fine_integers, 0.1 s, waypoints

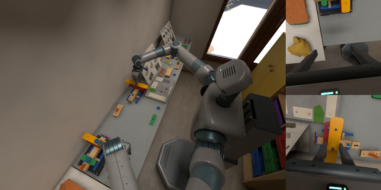R 652 -320 156, 0 0 -100, 6 100 0, 44. L 430 393 298, 0 0 -100, 0 -100 0, 128. Base. Camera 273 511 1052, 24 -60 -76, -93 -36 0
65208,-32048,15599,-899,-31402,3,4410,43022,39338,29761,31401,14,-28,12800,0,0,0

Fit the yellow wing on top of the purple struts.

65104,-34169,15411,-891,-31409,-6,3411,43008,39382,29753,31409,14,-9,12800,2,-23,1
